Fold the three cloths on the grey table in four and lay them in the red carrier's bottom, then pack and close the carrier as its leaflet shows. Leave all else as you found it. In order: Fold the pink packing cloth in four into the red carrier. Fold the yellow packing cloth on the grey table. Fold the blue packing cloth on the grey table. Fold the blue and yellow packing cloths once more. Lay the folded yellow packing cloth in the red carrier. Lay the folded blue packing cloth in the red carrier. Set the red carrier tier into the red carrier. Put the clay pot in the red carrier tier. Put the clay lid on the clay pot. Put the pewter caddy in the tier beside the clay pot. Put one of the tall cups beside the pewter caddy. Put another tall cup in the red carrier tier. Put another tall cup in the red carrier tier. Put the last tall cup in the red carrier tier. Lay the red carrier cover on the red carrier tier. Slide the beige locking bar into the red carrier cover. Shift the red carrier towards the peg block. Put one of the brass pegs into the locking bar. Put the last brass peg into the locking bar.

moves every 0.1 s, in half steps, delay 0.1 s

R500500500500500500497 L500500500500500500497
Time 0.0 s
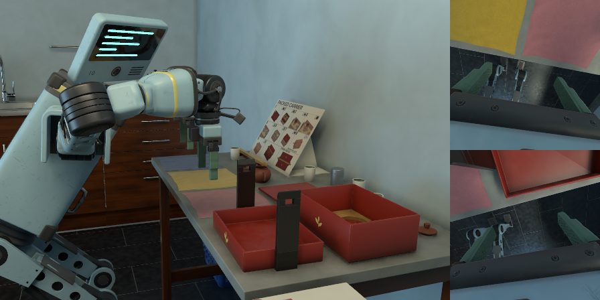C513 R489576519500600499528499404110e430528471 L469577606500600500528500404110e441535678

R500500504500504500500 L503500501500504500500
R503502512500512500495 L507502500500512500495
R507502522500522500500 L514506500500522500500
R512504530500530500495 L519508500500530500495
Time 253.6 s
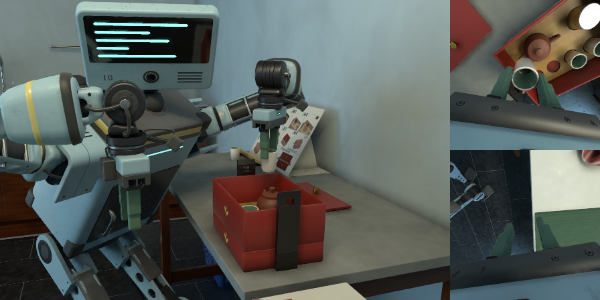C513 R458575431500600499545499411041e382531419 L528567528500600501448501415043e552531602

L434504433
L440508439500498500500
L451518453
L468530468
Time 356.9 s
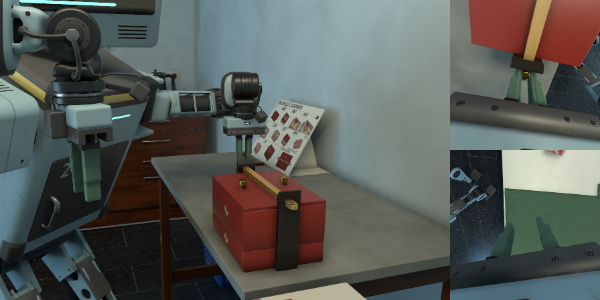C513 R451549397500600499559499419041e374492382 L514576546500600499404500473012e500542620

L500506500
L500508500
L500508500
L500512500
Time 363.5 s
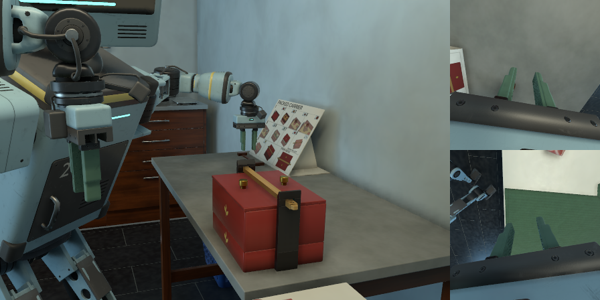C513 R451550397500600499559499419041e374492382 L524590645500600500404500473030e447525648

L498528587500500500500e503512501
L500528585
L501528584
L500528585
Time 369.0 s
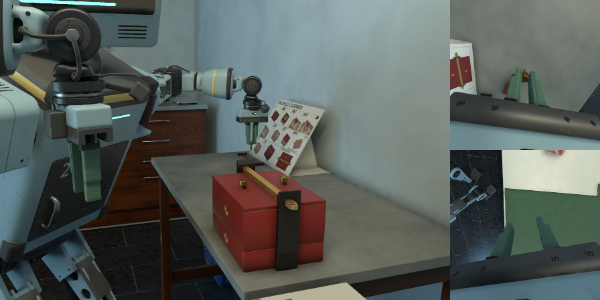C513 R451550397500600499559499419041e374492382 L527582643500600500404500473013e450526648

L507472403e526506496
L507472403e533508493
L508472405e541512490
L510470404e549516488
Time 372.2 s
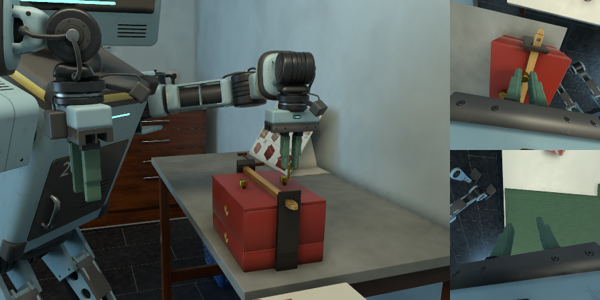C513 R451550397500600499559499419041e375492382 L537562480500600500404500473013e517525553

L498504444
L499508458
L499510477
L500510493
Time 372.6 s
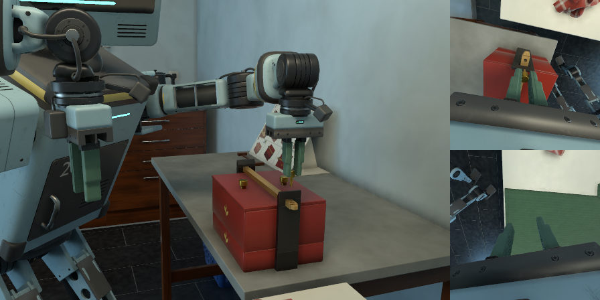C513 R451550396500600499559499419041e374492382 L536563468500600500404500473013e514525541

L501506502
hold
hold
hold
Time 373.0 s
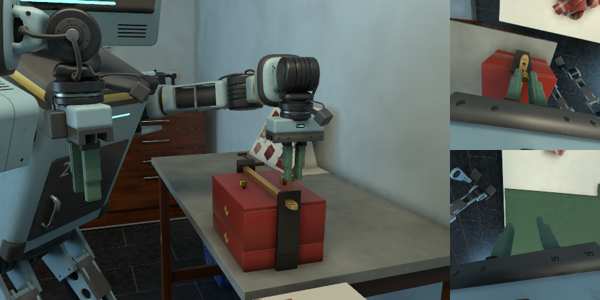C513 R451550397500600499559499419041e374492382 L536565467500600500404500473013e514525540

L500504500
L502508499
L502512499
L502516499
L500518500
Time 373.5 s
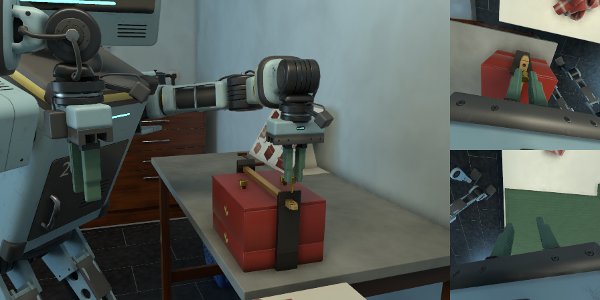C513 R451550397500600499559499419041e374492382 L536567467500600500404500473013e514527540

L500518500e502502503
L500516500
L500514500
L499512498
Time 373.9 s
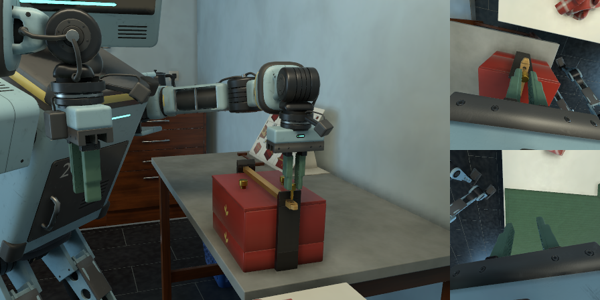C513 R451550397500600499559499419041e374493382 L537570467500600500404500473013e515527541

L500510500
L500506500
L500504500
hold
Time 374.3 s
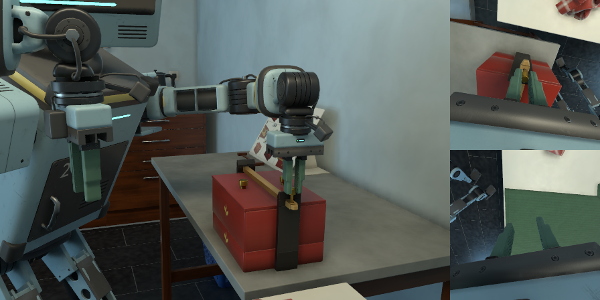C513 R451549397500600499559499419041e374492382 L537572467500600500404500473013e515529541

hold
L500500500
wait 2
L500502500
L500506500
L500508500
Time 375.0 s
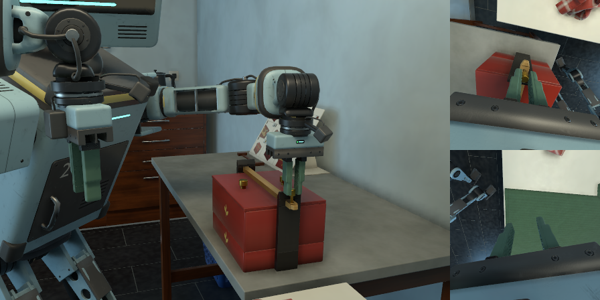C513 R451550397500600499559499419041e374492382 L537573467500600500404500473013e515529541

L500510500
L500512500
L500512500
L500512500
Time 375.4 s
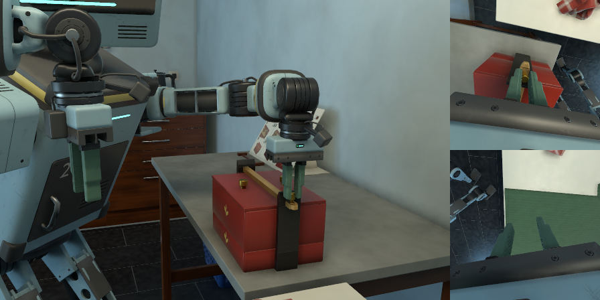C513 R451550397500600499559499419041e374492382 L536575467500600500404500473013e515530541

L500510500
L500508500
L500506500
hold
hold
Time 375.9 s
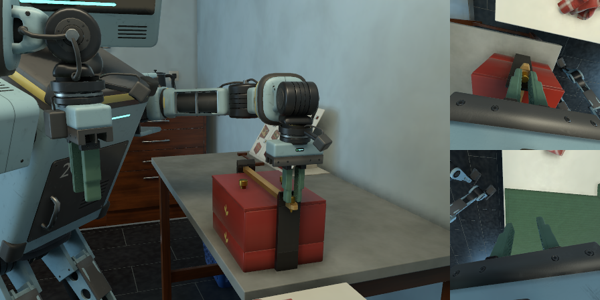C513 R451549397500600499559499419041e374492382 L537577467500600499404500473013e515531541

L500504500500500500517
L500502500
hold
hold
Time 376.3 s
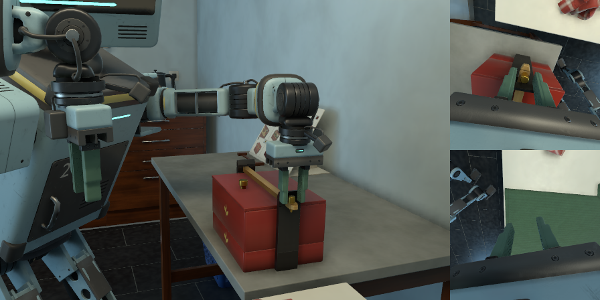C513 R451550397500600499559499419041e374492382 L537577467500600499404500473030e515532541

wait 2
L500492500
L500482500
L500472500
L500468500
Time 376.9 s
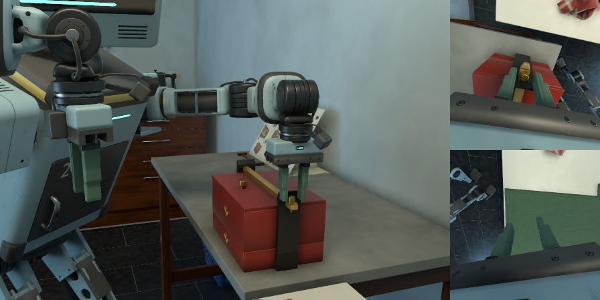C513 R451550397500600499559499419041e374492382 L537575467500600499404500473030e515531541

L500466500
L499464503500500500507
L499462517
L498464534500500500515
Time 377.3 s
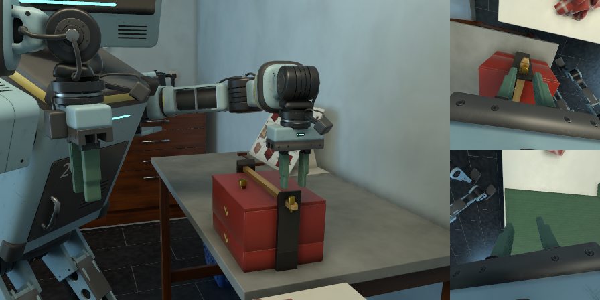C513 R451550397500600499559499419041e374492382 L536568467500600499404500473031e515527541

L498464546e509476544
L498464556500500500507
L495472567
L494484580501500502505e510492579
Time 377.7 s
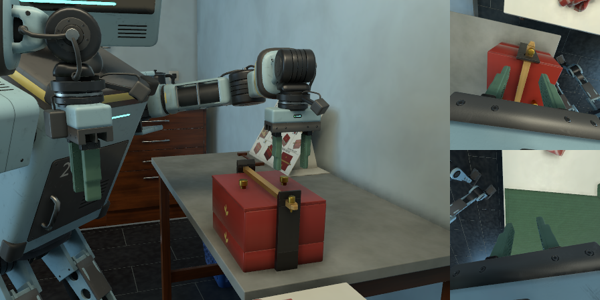C513 R451549397500600499559499419041e374492382 L536560477500600499404500473053e516523550

L491492591e506490591
L489498599501500502505
L489500602500500500500
L489504602500500500505
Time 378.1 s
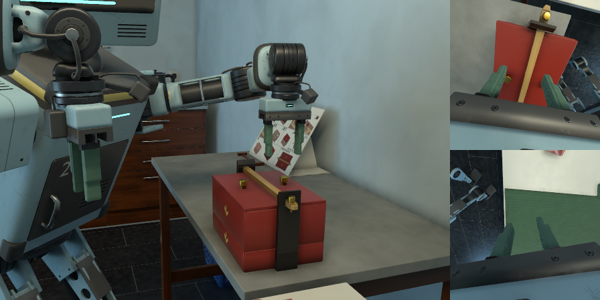C513 R451549397500600499559499419041e374492382 L534557496500600499404500473063e518522569

L489500602
L488500600501500502505
L488502600
L489502602503500501505
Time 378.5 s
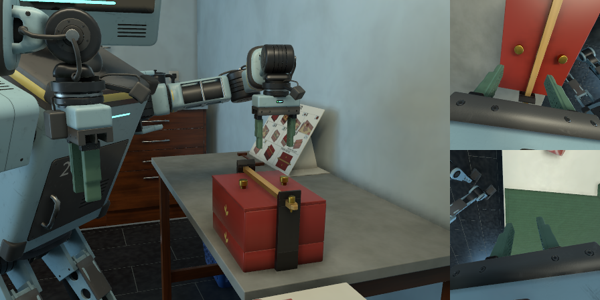C513 R451550397500600499559499419041e374492382 L532558518500600499404500473073e515525591

L490500601e461504588
L489500599500500500505
L488502600
L489500602501500502505
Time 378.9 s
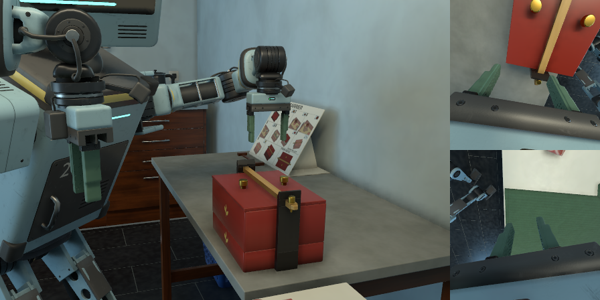C513 R451550397500600499559499419041e374492382 L530558540500600499404500473083e506527610

L489502602
L488502600501500502505
L488502600500500500500
L488500600500500500505
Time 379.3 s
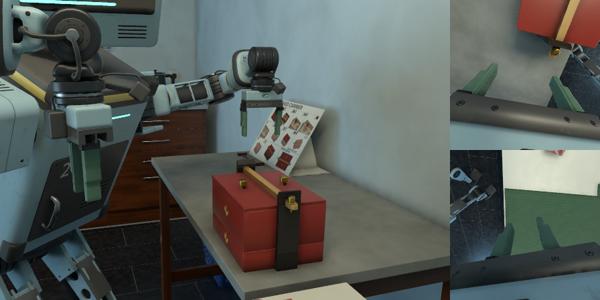C513 R451550397500600499559499419041e374492382 L527558562500600499404500473093e493530626

L490500601
L490500596
L491502579
L494502558
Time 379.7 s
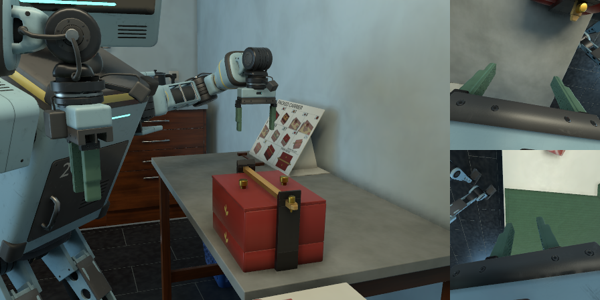C513 R451550397500600499559499419041e374492382 L525559583500600499404500473098e478533638

L498500530
L501500509502500499503
hold
hold
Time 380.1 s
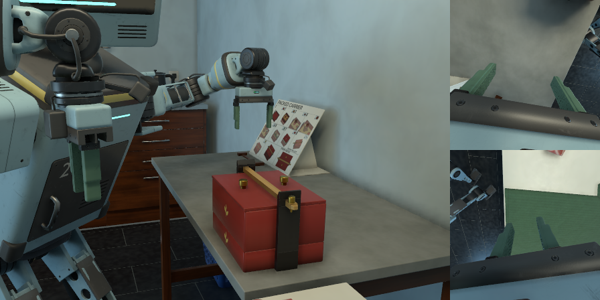C513 R451550397500600499559499419041e374492382 L524559591500600499404500473098e473534641

L499500498
hold
hold
hold
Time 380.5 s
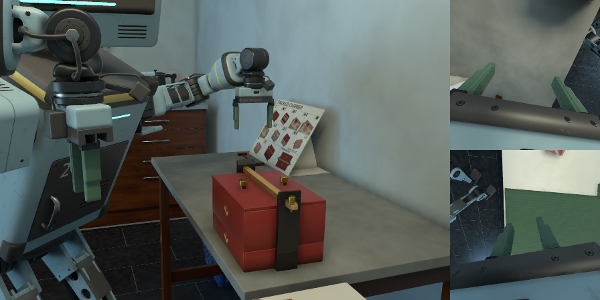C513 R451550397500600499559499419041e374492382 L524559591500600500404500473101e473534641

hold
hold
hold
hold
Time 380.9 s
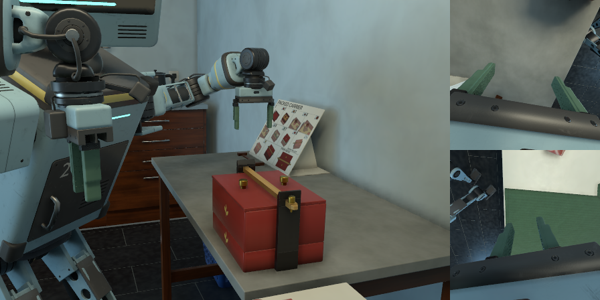C513 R451550397500600499559499419041e374492382 L524559591500600500404500473101e473534641

done
